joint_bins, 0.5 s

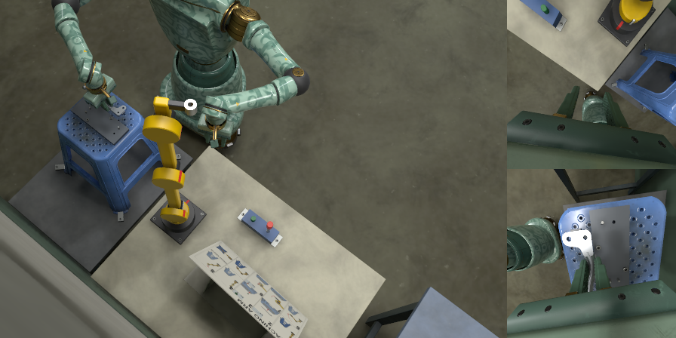R joints 108 13 -93 75 -113 103 -62, 567 -25 188, 0 10 -99, 100 2 0, 13. L joints 130 69 -106 106 136 -117 93, 483 389 250, 8 5 -100, 31 -95 -2, 44. Torso joints 240. Base. Camera 1072 799 1877, -33 -14 -93, -55 84 7

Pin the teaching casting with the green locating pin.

128 128 128 128 128 128 128 1 90 138 132 79 73 174 88 102 128 128 128 128
